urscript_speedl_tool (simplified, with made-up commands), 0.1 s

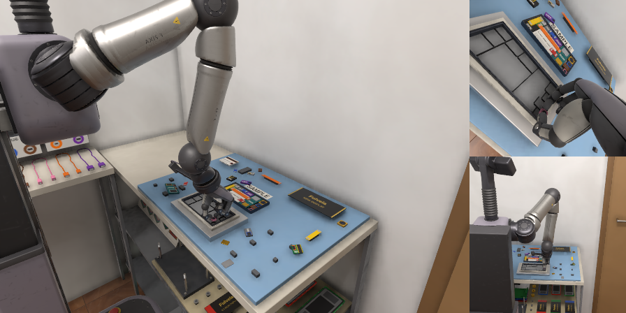R -62 439 605, -21 97 -13, 76 24 61, 3, tips 15 27 91, 17 47 92, 5 38 53, -8 36 47. Base. Camera 486, -1 40 92, 100 2 0

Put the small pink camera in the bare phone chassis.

speedl(in_tool([0.000, 0.000, 0.000, 0.00, 0.00, 0.00]), a=5)
rq_move(255)
set_thumb([0.000, 0.000, 0.000])
set_index([0.000, 0.000, 0.000])
set_middle([0.000, 0.000, 0.000])
set_ring([0.000, 0.000, 0.000])
set_base([0.000, 0.000, 0.00])
